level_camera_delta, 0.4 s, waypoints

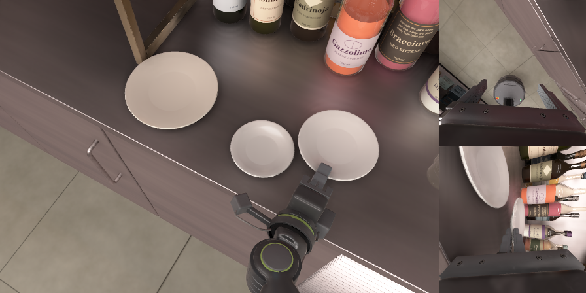R 155 590 240, 49 33 81, 17 -94 28, 4. L -503 415 255, 0 100 0, 96 0 27, 110. Camera 628, -3 89 45, 100 3 0

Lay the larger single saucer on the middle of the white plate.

R458451521499500500496 L500500500500500500500
